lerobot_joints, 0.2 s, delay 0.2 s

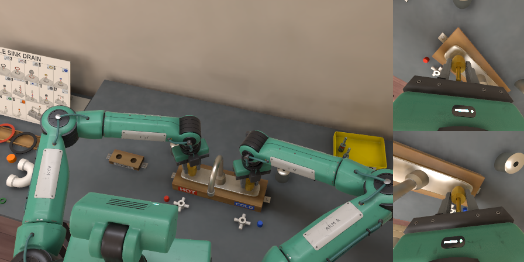R joints 114 55 -120 121 -83 75 44, 490 -264 82, 1 0 -100, 30 -95 0, 34. L joints 100 9 -102 94 -81 79 107, 534 -68 84, 1 0 -100, 40 -92 0, 34. Torso joints 573. Base. Camera -222 -188 1260, 61 8 -79, 9 -100 -3
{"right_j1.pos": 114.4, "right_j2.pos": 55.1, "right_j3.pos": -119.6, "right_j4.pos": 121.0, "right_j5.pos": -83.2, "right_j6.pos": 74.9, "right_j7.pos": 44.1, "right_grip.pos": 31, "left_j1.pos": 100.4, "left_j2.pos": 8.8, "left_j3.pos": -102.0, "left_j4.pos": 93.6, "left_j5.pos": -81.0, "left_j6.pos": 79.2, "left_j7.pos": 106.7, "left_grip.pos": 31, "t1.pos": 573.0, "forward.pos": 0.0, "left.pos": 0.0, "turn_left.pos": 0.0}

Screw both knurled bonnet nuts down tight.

{"right_j1.pos": 114.4, "right_j2.pos": 55.1, "right_j3.pos": -119.6, "right_j4.pos": 121.0, "right_j5.pos": -83.1, "right_j6.pos": 74.9, "right_j7.pos": 49.6, "right_grip.pos": 0, "left_j1.pos": 100.2, "left_j2.pos": 8.8, "left_j3.pos": -101.8, "left_j4.pos": 93.5, "left_j5.pos": -81.1, "left_j6.pos": 79.4, "left_j7.pos": 103.2, "left_grip.pos": 0, "t1.pos": 572.9, "forward.pos": 0.0, "left.pos": 0.0, "turn_left.pos": 0.0}
